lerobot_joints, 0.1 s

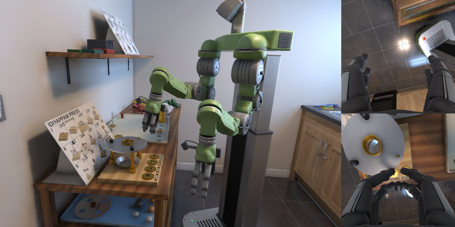R joints -38 4 87 22 117 139 -82, 497 74 1038, 16 -8 -98, -46 -89 -1, 10, tips 19 -13 146, 18 13 146, -18 14 147, -18 -14 147. L joints 38 -34 82 67 66 -156 81, 358 411 949, 0 0 -100, -61 -79 0, 126, tips 18 74 147, 18 -74 146, -18 -74 147, -18 74 147. Torso joints 740. Base. Camera 672 1018 1378, -27 -93 -26, -96 27 4
{"right_j1.pos": -37.8, "right_j2.pos": 4.0, "right_j3.pos": 87.2, "right_j4.pos": 22.5, "right_j5.pos": 116.9, "right_j6.pos": 139.4, "right_j7.pos": -81.8, "right_grip.pos": 8, "right_thumb_x.pos": 18.5, "right_thumb_y.pos": -13.5, "right_thumb_z.pos": 146.1, "right_index_x.pos": 18.4, "right_index_y.pos": 13.0, "right_index_z.pos": 146.2, "right_middle_x.pos": -18.4, "right_middle_y.pos": 14.1, "right_middle_z.pos": 146.5, "right_ring_x.pos": -18.4, "right_ring_y.pos": -14.1, "right_ring_z.pos": 146.8, "left_j1.pos": 37.5, "left_j2.pos": -33.5, "left_j3.pos": 82.2, "left_j4.pos": 67.1, "left_j5.pos": 66.4, "left_j6.pos": -155.5, "left_j7.pos": 81.5, "left_grip.pos": 100, "left_thumb_x.pos": 18.1, "left_thumb_y.pos": 74.3, "left_thumb_z.pos": 146.7, "left_index_x.pos": 18.4, "left_index_y.pos": -74.1, "left_index_z.pos": 146.2, "left_middle_x.pos": -18.4, "left_middle_y.pos": -74.1, "left_middle_z.pos": 146.7, "left_ring_x.pos": -18.4, "left_ring_y.pos": 73.8, "left_ring_z.pos": 146.9, "t1.pos": 739.9, "forward.pos": 0.0, "left.pos": 0.0, "turn_left.pos": 0.0}

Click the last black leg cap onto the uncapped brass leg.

{"right_j1.pos": -41.8, "right_j2.pos": -0.3, "right_j3.pos": 86.6, "right_j4.pos": 28.8, "right_j5.pos": 109.5, "right_j6.pos": 135.8, "right_j7.pos": -78.8, "right_grip.pos": 8, "right_thumb_x.pos": 18.5, "right_thumb_y.pos": -13.5, "right_thumb_z.pos": 146.1, "right_index_x.pos": 18.4, "right_index_y.pos": 12.7, "right_index_z.pos": 146.3, "right_middle_x.pos": -18.4, "right_middle_y.pos": -4.9, "right_middle_z.pos": 139.4, "right_ring_x.pos": -18.4, "right_ring_y.pos": 5.8, "right_ring_z.pos": 138.7, "left_j1.pos": 37.4, "left_j2.pos": -34.4, "left_j3.pos": 84.6, "left_j4.pos": 65.4, "left_j5.pos": 65.9, "left_j6.pos": -155.1, "left_j7.pos": 81.1, "left_grip.pos": 100, "left_thumb_x.pos": 18.1, "left_thumb_y.pos": 74.2, "left_thumb_z.pos": 146.3, "left_index_x.pos": 18.4, "left_index_y.pos": -74.6, "left_index_z.pos": 146.0, "left_middle_x.pos": -18.4, "left_middle_y.pos": -74.4, "left_middle_z.pos": 146.8, "left_ring_x.pos": -18.4, "left_ring_y.pos": 73.6, "left_ring_z.pos": 146.9, "t1.pos": 735.1, "forward.pos": 0.0, "left.pos": 0.0, "turn_left.pos": 0.0}
